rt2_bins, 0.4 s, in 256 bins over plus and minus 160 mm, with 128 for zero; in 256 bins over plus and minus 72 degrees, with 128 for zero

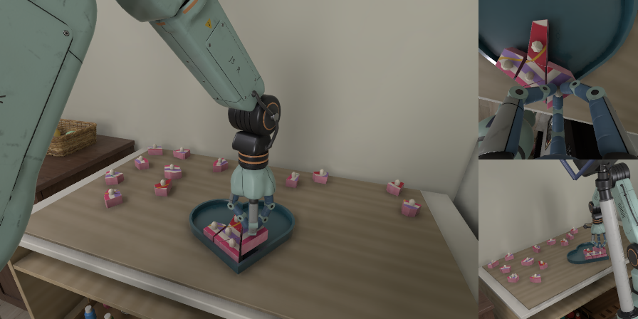R 401 -147 78, -1 -2 -100, -19 -98 2, 8, tips 0 -11 143, 11 6 144, -11 6 144. Base. Camera -73 -270 452, 87 28 -40, 32 -95 2

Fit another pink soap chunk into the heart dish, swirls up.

0 128 128 125 128 128 128 255 128 128 128 128 128 128 128 128 128 128 128 128
